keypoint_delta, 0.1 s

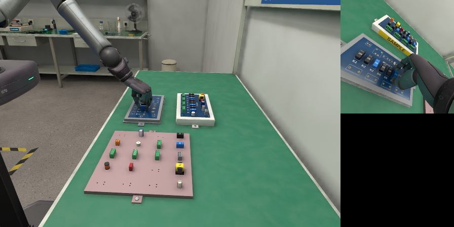R -110 399 868, 1 100 0, 100 -1 -8, 8, tips 15 32 124, 18 64 125, 6 45 63, -10 43 56, -22 42 51. Base. Camera 422, 1 45 89, 100 -2 0

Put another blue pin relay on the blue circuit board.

R500500500503500500494500501t500498500i500501500m500500500r500499500l500500500
